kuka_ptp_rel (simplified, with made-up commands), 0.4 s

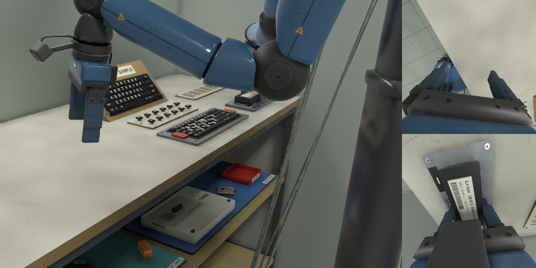R joints 88 20 63 -3 -78 -147, 87 -701 26, -5 -10 -99, 87 -50 0, 58. L joints -11 9 103 1 -106 -143, 502 135 165, 12 -4 -99, 43 -90 9, 94. Torso joints 805. Base. Camera 319 963 443, -3 -95 -32, -100 1 7

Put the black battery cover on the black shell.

R: PTP_REL {A1 -0.02, A2 0.47, A3 -1.87, A4 -0.02, A5 1.36, A6 0.10}
R: GRIP(51.3)
L: PTP_REL {A1 -0.09, A2 0.05, A3 0.05, A4 -0.05, A5 -0.10, A6 0.08}
